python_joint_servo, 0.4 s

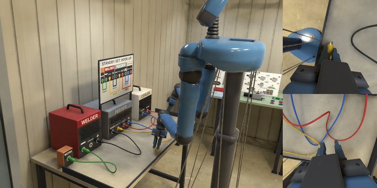R joints 39 -2 118 17 -103 -48, 408 -398 981, 33 9 -94, 26 -97 0, 31. L joints -47 -3 101 -19 -114 132, 314 59 888, 3 41 -91, 100 -1 3, 17. Torso joints 785. Base. Camera -243 1452 1713, 42 -86 -29, -89 -45 3
right.servo_j([0.677, -0.038, 2.066, 0.293, -1.806, -0.837])
right.gripper.move(0.031)
left.servo_j([-0.828, -0.058, 1.767, -0.333, -1.987, 2.305])
left.gripper.move(0.017)
torso.move(0.785)
base.move(0.000, 0.000, 0.000)

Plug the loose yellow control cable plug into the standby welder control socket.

right.servo_j([0.676, -0.035, 2.059, 0.292, -1.805, -0.836])
left.servo_j([-0.745, -0.062, 1.950, -0.438, -1.992, 1.933])
left.gripper.move(0.000)
